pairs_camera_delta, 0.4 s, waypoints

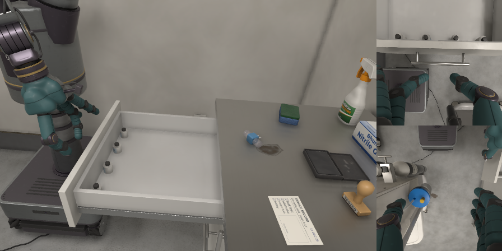R -694 -89 493, -6 84 55, 100 8 -2, 202, tips 0 -119 232, 37 116 235, 0 116 235, -37 116 235. L -398 50 870, 21 82 53, -3 55 -84, 63, tips 0 47 232, 37 -162 209, 0 -44 235, -37 -162 209. Camera 614, 6 -84 -55

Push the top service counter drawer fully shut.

R: position x=+1 y=-1 z=+0 rotation rx=+0.1 ry=+0.0 rz=+0.0 | L: position x=+2 y=+23 z=+15 rotation rx=-0.4 ry=-0.7 rz=+1.0 grip=+1 thumb thumb_x=+0 thumb_y=+0 thumb_z=+0 index index_x=+0 index_y=-3 index_z=-3 middle middle_x=+0 middle_y=+0 middle_z=+0 ring ring_x=+0 ring_y=-3 ring_z=-3
